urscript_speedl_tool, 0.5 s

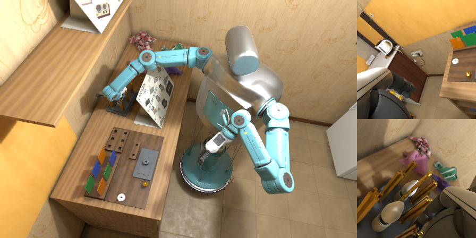R -298 1147 938, 0 100 2, 30 -2 95, 2, tips 16 34 124, 16 57 125, 7 45 63. L 196 884 444, 0 100 0, 77 0 64, 96, tips 15 12 123, 21 -106 124, 4 -106 125. Base. Camera 1271, 5 82 58, 100 -7 0

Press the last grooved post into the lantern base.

speedl(in_tool([0.000, 0.001, -0.038, 0.00, 0.00, 0.00]), a=5) # right
rq_move(255) # right
set_thumb([0.000, 0.000, 0.000]) # right
set_index([0.000, 0.000, 0.000]) # right
set_middle([0.000, 0.000, 0.000]) # right
speedl(in_tool([0.000, 0.000, 0.000, 0.00, 0.00, 0.00]), a=5) # left
rq_move(0) # left
set_thumb([0.000, 0.000, 0.000]) # left
set_index([0.000, 0.000, 0.000]) # left
set_middle([0.000, 0.000, 0.000]) # left
set_base([0.000, 0.000, 0.000])
